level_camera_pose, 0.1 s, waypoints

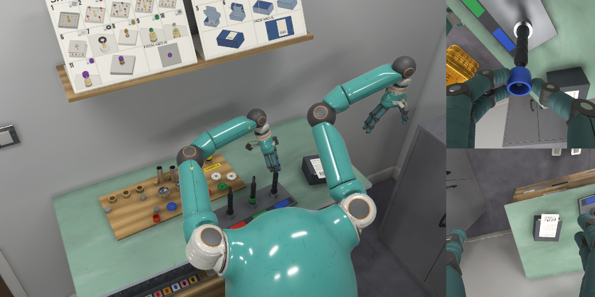R 568 970 1204, 0 100 0, -97 0 -26, 126, tips 0 -75 146, 12 74 147, -12 74 147. L 197 1187 1224, 36 93 -8, 14 3 99, 21, tips 0 20 145, 12 -19 146, -12 -19 146. Base. Camera 1376, -1 67 74, 100 1 0
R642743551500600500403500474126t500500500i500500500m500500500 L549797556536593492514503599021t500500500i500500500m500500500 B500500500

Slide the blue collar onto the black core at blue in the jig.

R642743551500600500404500474126 L549813556540591494514500599007t500491497i500507498m500507498
